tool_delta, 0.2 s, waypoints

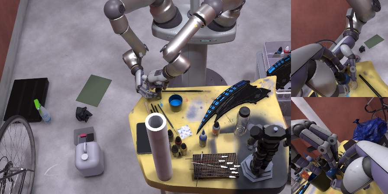R -99 1374 966, 84 25 -48, -48 -5 -88, 23, tips 16 29 137, 24 70 138, 5 69 138, -11 28 71. L -87 1331 966, -1 100 -1, 95 0 -30, 40, tips 18 -24 137, 25 -80 138, 6 -81 137, -11 -29 83. Camera 1423, -9 82 56, 99 11 0

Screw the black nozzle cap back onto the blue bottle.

R499500500500500500485t502539484i498480493m500483492r500500500 L500500500500500500499t499500500i500500500m500502500r500498504
